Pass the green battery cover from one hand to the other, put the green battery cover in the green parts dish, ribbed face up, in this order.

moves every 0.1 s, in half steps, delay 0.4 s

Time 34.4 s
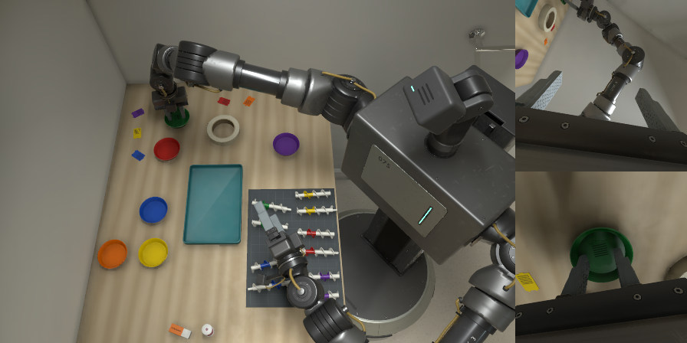C561 R413806472500600500598500518037e451700436 L493741354459500591473404488110e568755250

R533426484499500498540
R526448489
R516472496
R506490500
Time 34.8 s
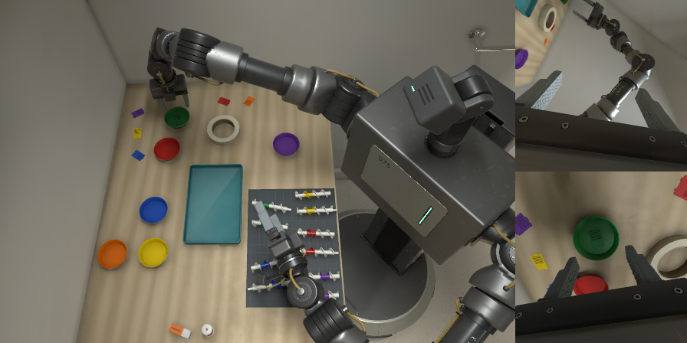C561 R416789471499600500598501518077e454687432 L493741354459500591473404488110e568755250

hold
hold
hold
hold
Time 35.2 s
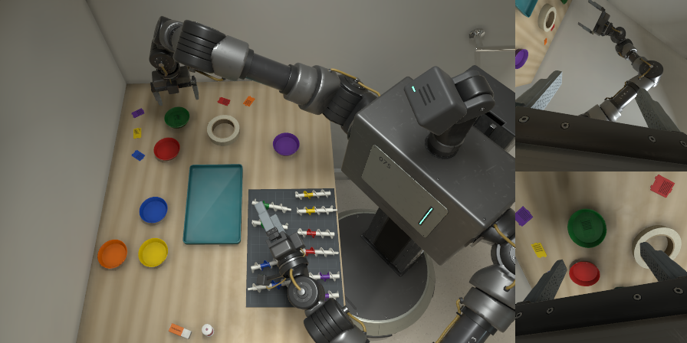C561 R421779469500600500598500518109e458677427 L493741354459500591473404488110e568755250

hold
hold
hold
hold
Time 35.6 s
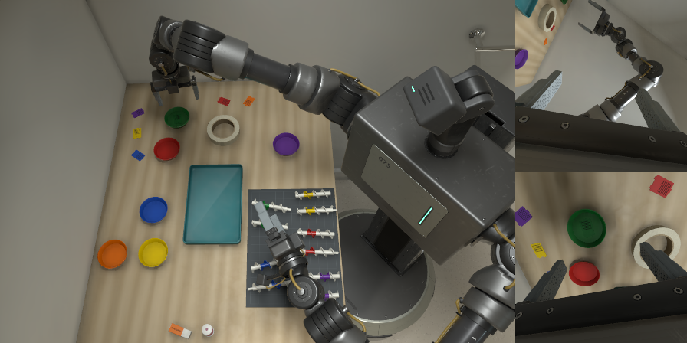C561 R421779469500600500598500518109e458677427 L493741354459500591473404488110e568755250

hold
hold
hold
hold
